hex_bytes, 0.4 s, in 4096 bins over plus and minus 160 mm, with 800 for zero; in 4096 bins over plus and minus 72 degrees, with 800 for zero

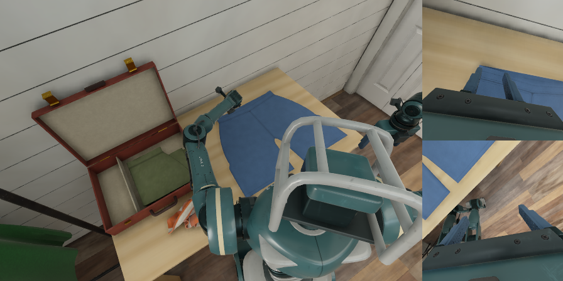R 547 729 419, 0 100 0, 100 0 4, 110. L -16 913 785, -25 86 44, 87 0 49, 46. Base. Camera 1006, -8 84 54, 100 9 0

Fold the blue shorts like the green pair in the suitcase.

8417F990C8557F283900080080080080080080094A800800800
